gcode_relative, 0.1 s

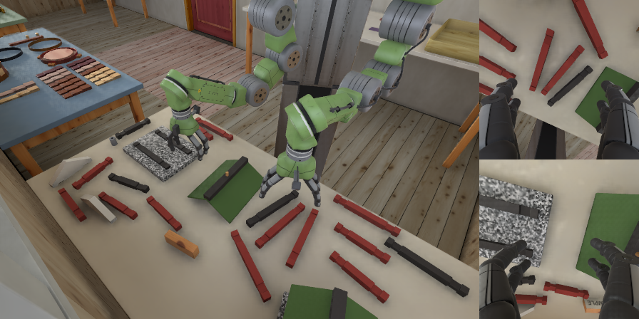R 339 -435 112, 0 1 -100, 25 97 1, 100, tips 18 -58 147, 18 57 147, -18 57 147, -18 -57 147. L 525 -74 179, 0 0 -100, 0 -100 0, 126, tips 18 74 147, 18 -74 147, -18 -74 147, -18 74 147. Base. Camera 1004 -125 756, -70 -13 -70, -19 98 0

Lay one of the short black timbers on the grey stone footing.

T1 G91 G1 X10.4 Y-17.8 Z-3.3 A0.2 B0.0 C-7.6 S84.7
T1 M100 (thumb) 0.0 2.2 -0.2
T1 M100 (index) 0.0 -4.4 -0.2
T1 M100 (middle) 0.0 -4.4 -0.2
T1 M100 (ring) 0.0 4.4 -0.2
